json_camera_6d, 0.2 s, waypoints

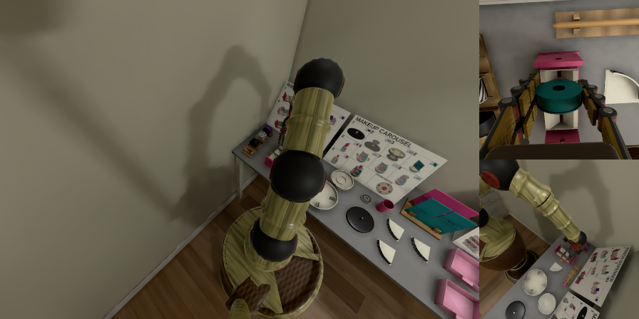R 275 -96 1062, 0 56 83, 72 58 -39, 55. Base. Camera 932, 0 -55 -83
{"arm": {"position": [0.275, -0.096, 1.062], "rotation": [0.697, -0.595, 0.400, 0.717, 0.578, -0.389], "gripper": 0.055}, "base": [0.000, 0.000, 0.000]}

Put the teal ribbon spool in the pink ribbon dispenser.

{"arm": {"position": [0.263, -0.097, 1.080], "rotation": [0.697, -0.595, 0.401, 0.717, 0.578, -0.389], "gripper": 0.047}, "base": [0.000, 0.000, 0.000]}
